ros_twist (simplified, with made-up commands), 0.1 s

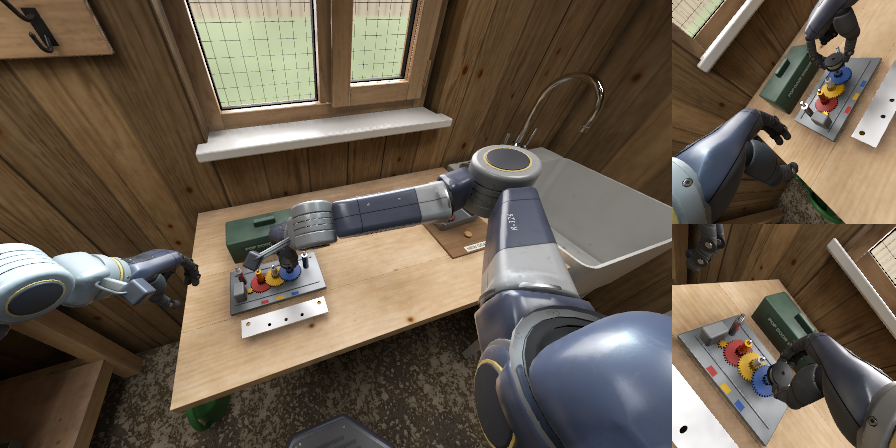R 489 -26 86, 6 -2 -100, 93 35 5, 26, tips 15 27 124, 23 68 125, 6 67 125, -10 43 56, -22 41 51. L 449 193 114, 0 -1 -100, -88 47 0, 36, tips 15 -21 124, 24 -72 126, 6 -72 125, -10 -41 66, -21 -39 59. Base. Head -18 43. Camera 112 -25 545, 69 -23 -69, -31 -95 0

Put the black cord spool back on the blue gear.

right_twist: {linear: {x: -0.007, y: 0.001, z: -0.025}, angular: {x: 0.00, y: 0.00, z: 0.00}}
right_gripper: {position: 0.011}
right_thumb: {thumb_x: 0.000, thumb_y: 0.000, thumb_z: 0.000}
right_index: {index_x: 0.000, index_y: 0.000, index_z: 0.000}
right_middle: {middle_x: 0.000, middle_y: 0.000, middle_z: 0.000}
right_ring: {ring_x: 0.000, ring_y: 0.000, ring_z: 0.000}
right_little: {little_x: 0.000, little_y: 0.000, little_z: 0.000}
left_twist: {linear: {x: 0.000, y: 0.000, z: 0.000}, angular: {x: 0.00, y: 0.00, z: 0.00}}
left_gripper: {position: 0.036}
left_thumb: {thumb_x: 0.000, thumb_y: 0.000, thumb_z: 0.000}
left_index: {index_x: 0.000, index_y: 0.000, index_z: 0.000}
left_middle: {middle_x: 0.000, middle_y: 0.000, middle_z: 0.000}
left_ring: {ring_x: 0.000, ring_y: 0.000, ring_z: 0.000}
left_little: {little_x: 0.000, little_y: 0.000, little_z: 0.000}
cmd_vel: {linear: {x: 0.000, y: 0.000}, angular: {z: 0.00}}
head: {pan: 0.00, tilt: 0.00}
